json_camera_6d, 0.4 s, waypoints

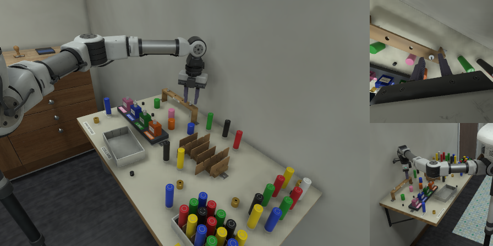R 26 -98 903, -7 83 56, 97 19 -16, 33. Base. Camera 521, 7 -82 -56
{"arm": {"position": [0.026, -0.098, 0.903], "rotation": [0.240, -0.528, 0.815, 0.968, 0.193, -0.160], "gripper": 0.033}, "base": [0.000, 0.000, 0.000]}

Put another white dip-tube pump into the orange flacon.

{"arm": {"position": [0.026, -0.088, 0.910], "rotation": [0.241, -0.532, 0.812, 0.968, 0.192, -0.162], "gripper": 0.033}, "base": [0.000, 0.000, 0.000]}
